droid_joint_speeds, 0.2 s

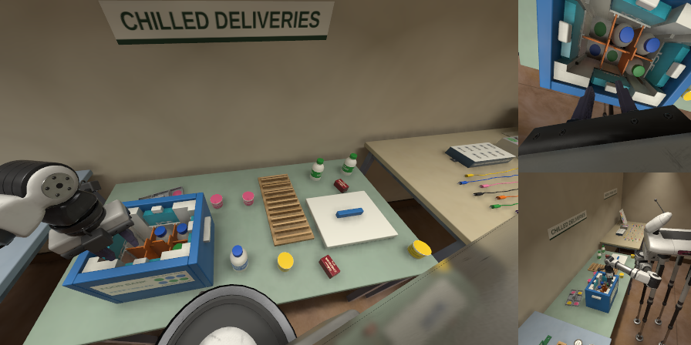R joints -102 102 73 129 70 96 -47, 526 201 248, -1 0 -100, 30 -95 0, 38. Torso joints 604. Base. Camera 245 -31 660, 66 -28 -69, -39 -92 0

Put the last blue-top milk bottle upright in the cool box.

[0.00, 0.00, 0.00, 0.00, 0.00, 0.00, 0.00, 0.65, 0.000, -0.010, -0.096, 0.00]
